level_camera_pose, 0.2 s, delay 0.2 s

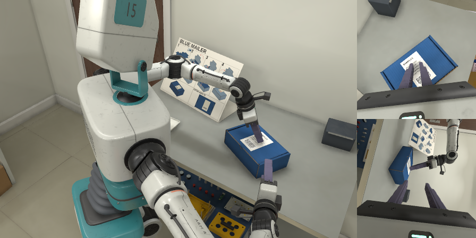R 304 790 739, 25 11 96, 1 -99 11, 60. L 340 855 987, 42 91 -3, -7 0 -100, 20. Base. Camera 951, 0 61 79, 100 -1 0
R576697435525511596501401511060 L585714497542591497493500400020 B500500500

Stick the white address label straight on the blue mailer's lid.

R576697435524511596501401511060 L581715495
